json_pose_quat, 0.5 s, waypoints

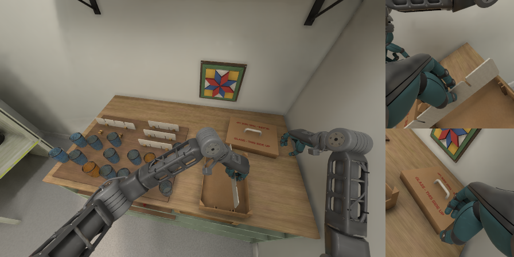R 665 -300 1035, 0 0 -100, 92 40 0, 34, tips 15 22 124, 23 71 125, 6 71 125, -10 41 67. L 492 -88 1017, 1 -7 -100, -8 99 -7, 0, tips 16 -40 124, 24 -52 125, 5 -51 125, -10 -38 59. Base. Camera 235 18 1574, 63 16 -76, 24 -97 0
{"right": {"position": [0.665, -0.300, 1.035], "rotation": [0.001, 0.547, 0.837, -0.001], "gripper": 0.034, "thumb": [0.015, 0.022, 0.124], "index": [0.023, 0.071, 0.125], "middle": [0.006, 0.071, 0.125], "ring": [-0.010, 0.041, 0.067]}, "left": {"position": [0.492, -0.088, 1.017], "rotation": [0.004, -0.038, 0.999, -0.037], "gripper": 0.000, "thumb": [0.016, -0.040, 0.124], "index": [0.024, -0.052, 0.125], "middle": [0.005, -0.051, 0.125], "ring": [-0.010, -0.038, 0.059]}, "base": [0.000, 0.000, 0.000]}

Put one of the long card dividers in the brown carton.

{"right": {"position": [0.665, -0.299, 1.035]}, "left": {"position": [0.490, -0.100, 1.003], "rotation": [0.005, -0.037, 0.999, -0.039], "thumb": [0.019, -0.067, 0.110], "index": [0.021, -0.040, 0.118], "middle": [0.005, -0.035, 0.116]}}
